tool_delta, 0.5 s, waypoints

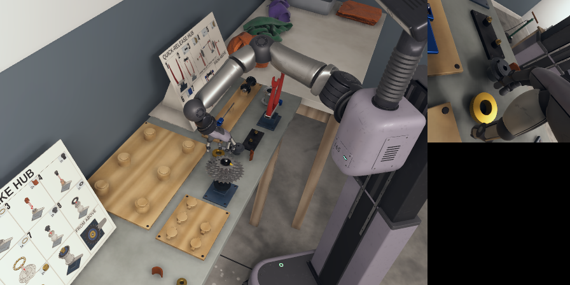R 116 969 1077, 0 100 0, 100 0 10, 58, tips 13 4 105, 20 75 106, 5 74 105, -8 34 55. Base. Camera 1816, 7 66 75, 99 -10 0

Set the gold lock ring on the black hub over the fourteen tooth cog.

R500500513500500500500t500500500i500500500m500500500r500500500 B500500500
